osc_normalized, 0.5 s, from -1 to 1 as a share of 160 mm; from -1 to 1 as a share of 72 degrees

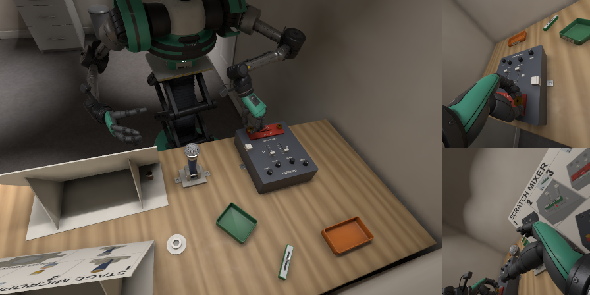R 393 -299 212, 45 88 16, 89 -46 0, 96, tips 15 -12 123, 21 106 124, 4 106 125, -13 107 122, -28 104 102. L 492 86 119, 1 -1 -100, -92 -40 -1, 18, tips 15 -31 124, 24 -63 125, 6 -64 125, -10 -43 56, -22 -42 51. Base. Camera 983 -368 744, -54 36 -76, 48 88 8

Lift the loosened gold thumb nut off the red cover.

[0.000, 0.000, 0.000, 0.000, 0.000, 0.000, -1.00, 0.000, 0.000, 0.000, 0.000, 0.000, 0.000, 0.000, 0.000, 0.000, 0.000, 0.000, 0.000, 0.000, 0.000, 0.000, -0.019, -0.115, 0.014, 0.004, -0.002, -0.413, 0.95, 0.002, -0.031, -0.013, -0.006, 0.007, -0.004, 0.000, 0.011, -0.006, 0.000, 0.000, 0.000, 0.000, 0.000, 0.000, 0.000, 0.000, 0.000]
